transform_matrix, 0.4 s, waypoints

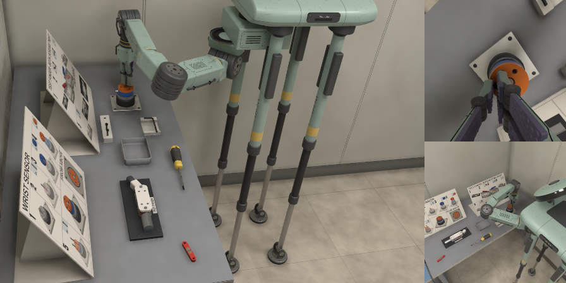R 563 -109 99, 0 0 -100, 62 78 0, 4. Base. Camera 815 1570 1075, -28 -76 -59, -96 27 11
matrix: -0.782 0.623 0.000 0.563 0.623 0.782 0.001 -0.109 0.001 0.001 -1.000 0.099; gripper: 0.004
base: 0.000 0.000 0.000

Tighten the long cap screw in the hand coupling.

matrix: -0.562 0.827 -0.001 0.563 0.827 0.562 0.002 -0.109 0.002 0.000 -1.000 0.099; gripper: 0.000
